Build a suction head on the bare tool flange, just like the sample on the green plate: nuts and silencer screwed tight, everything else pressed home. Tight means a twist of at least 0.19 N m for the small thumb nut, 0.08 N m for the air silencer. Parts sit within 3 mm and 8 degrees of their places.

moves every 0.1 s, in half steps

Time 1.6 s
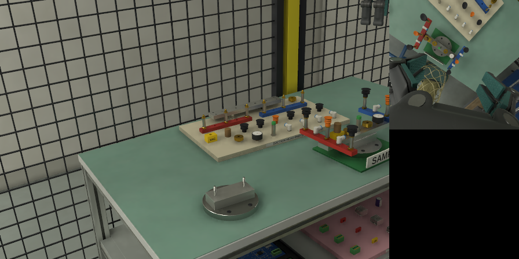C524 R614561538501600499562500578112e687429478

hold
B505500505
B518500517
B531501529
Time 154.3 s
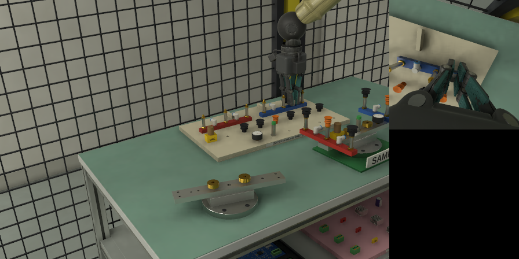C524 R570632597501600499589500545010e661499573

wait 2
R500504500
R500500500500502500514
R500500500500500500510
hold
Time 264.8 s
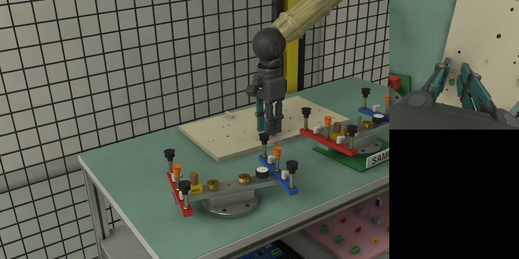C524 R546631543501600500455500589024e645511570

hold
R500498500500500500476
hold
hold
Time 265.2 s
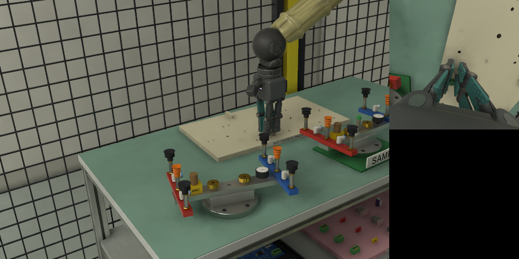C524 R546631543501600500455500589011e645511570

R499500498
hold
hold
hold
R500484500
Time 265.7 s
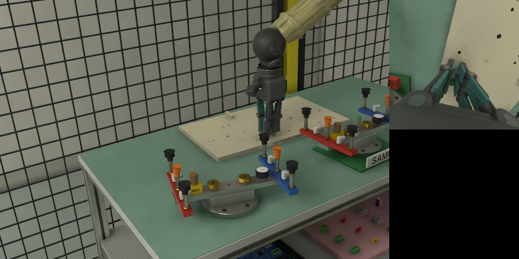C524 R546631543501600500455500589010e645511570

R499468496
R491452476500502500500
R479444452500504500500e486472480
R466444429500506500500e471472469
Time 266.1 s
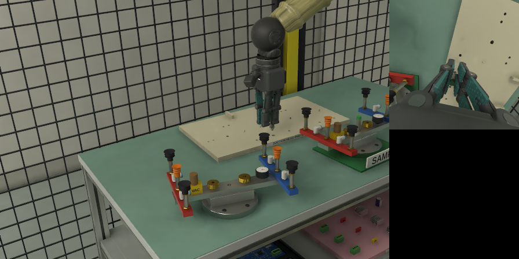C524 R544623539500600500456500590010e645506567

R458448415500506500500e458472458
R457456407499506498500e451474452
R457462405500506500500e449478451
R456468403500508500500e447482448
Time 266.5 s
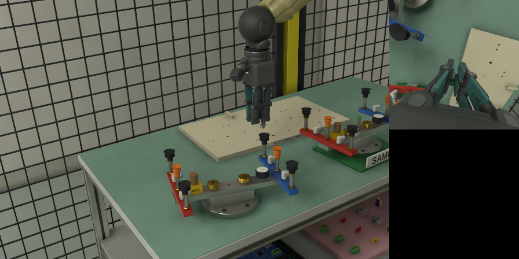C524 R534612518501600500461500592010e634500557

R455472402498508501500e446484444
R453476400498508501500e445488442
R453480402500508500500e444492440
R454486400500508500500e443498436
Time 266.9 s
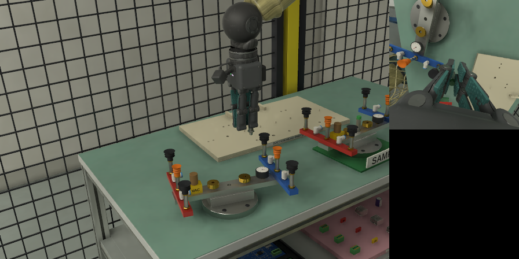C524 R524607497501600500467501594010e622497544

R454494398499508503500e444502434
R453504400499508503500e443508432
R456516403500506500500e443516430
R461536416500506500500e446528437
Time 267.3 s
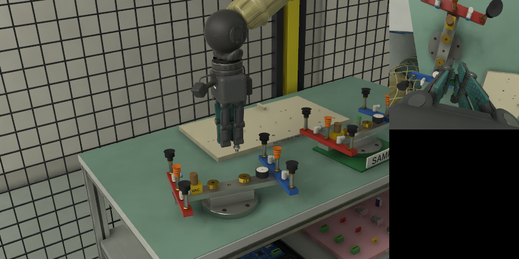C524 R514607475501600500472501596010e609499529

R469554432e454534449
R483550462499504503500e469530471
R494538485
R497518499
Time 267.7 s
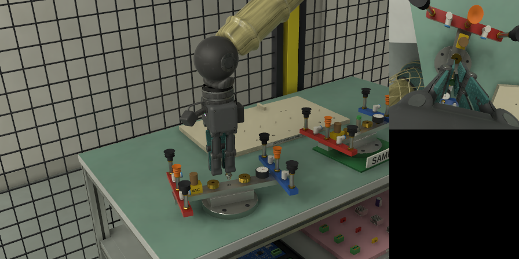C524 R510617465501600500475501597010e602506521

hold
hold
hold
R503508501500498500500
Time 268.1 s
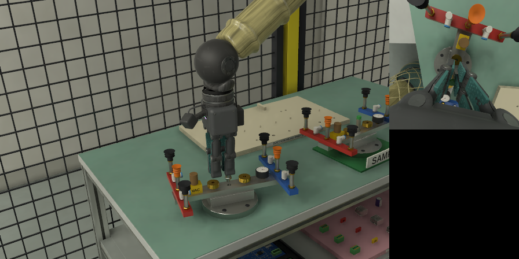C524 R510618465500600499475501597010e602506521

R503516501502498499500
R500518500
R499516498
R500516500
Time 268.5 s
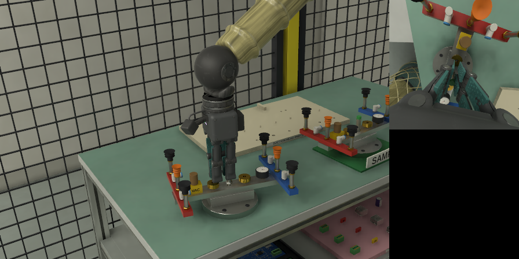C524 R510621465501600500474500597010e601507520

R500518500
hold
hold
hold
R500504500
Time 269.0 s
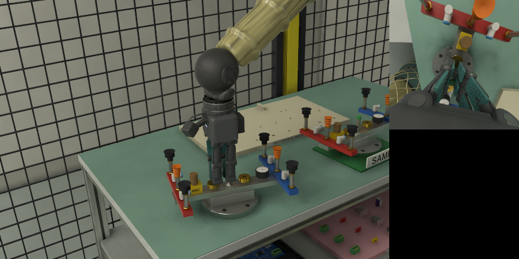C524 R510622465501600500474500597010e600508520

R500500500500500500514
R500500500500500500512
hold
hold
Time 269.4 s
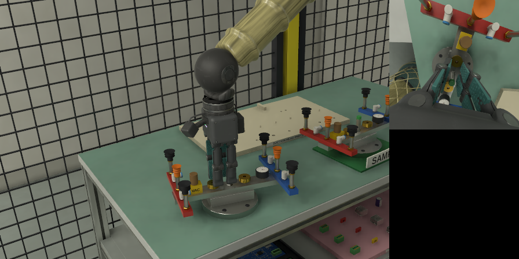C524 R510623465501600500474500597023e600508520

R500496500
R500488500
R501474497500500500540e507492506
R512454491500500500540
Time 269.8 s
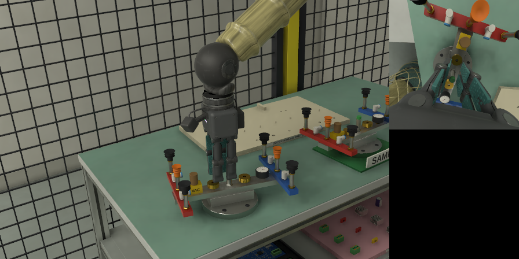C524 R510619465501600500474500597031e601507521

R524438484500500500540
R534424478500500500539
R541418473e533442507
R543416473e535444508
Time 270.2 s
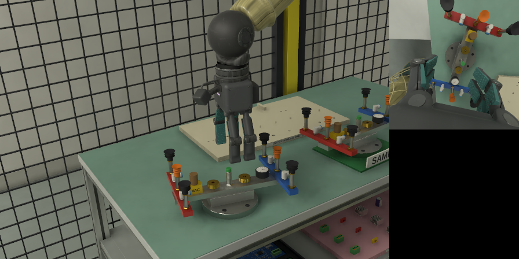C524 R517604461500600500474500597080e607495521

R545420472e536444503
R545424472e535446501
R540434471e530454501
R531456479
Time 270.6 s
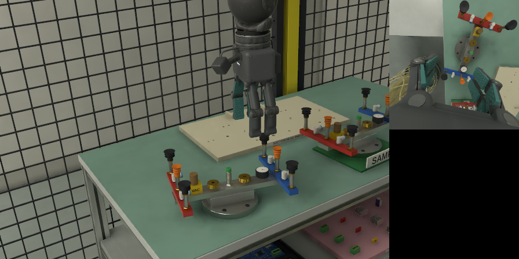C524 R526588455500600500474500597080e615483522

R520478486
R510492494
hold
R500500500
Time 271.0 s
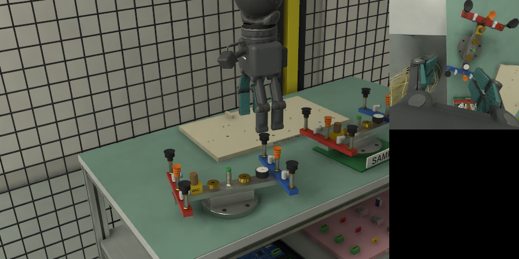C524 R529585453501600500474500597080e616480521

hold
hold
hold
hold
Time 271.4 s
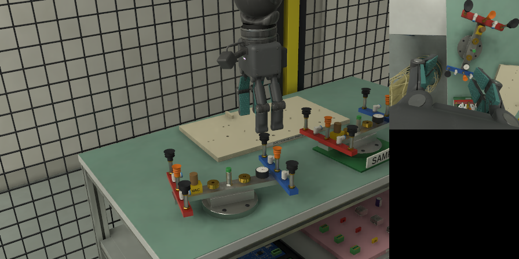C524 R529585453501600500474500597080e616481521

hold
hold
hold
hold
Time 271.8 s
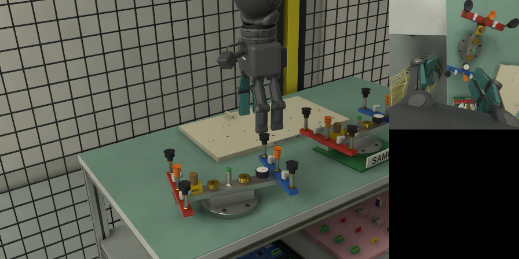C524 R529585453501600500474500597080e616481521

done
